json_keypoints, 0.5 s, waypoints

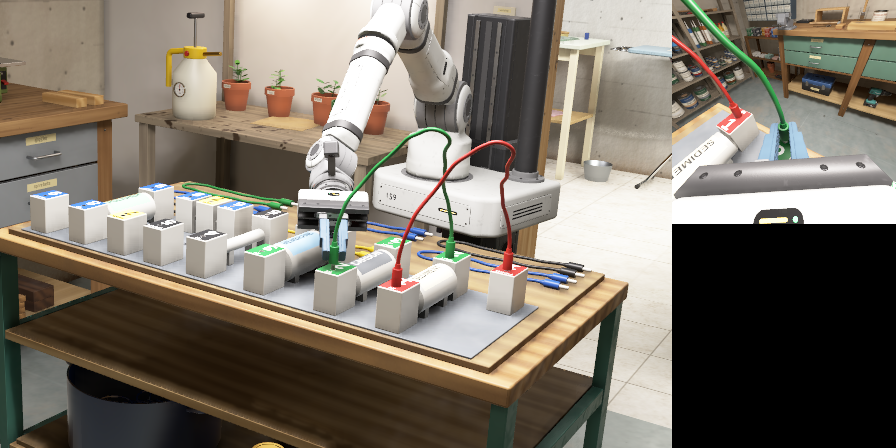R 797 335 971, 65 64 -42, 70 -71 0, 13. Base. Camera 1876 1263 1424, -73 -63 -28, -66 75 6
{"arm": {"points": [718.8, 258.8, 1020.7, 785.1, 346.9, 970.5, 808.4, 323.1, 970.6]}, "base": [0.0, 0.0, 0.000]}

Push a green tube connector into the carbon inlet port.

{"arm": {"points": [720.7, 260.7, 996.5, 789.0, 342.1, 939.8, 803.2, 327.6, 939.8]}, "base": [-0.2, 0.0, 0.000]}
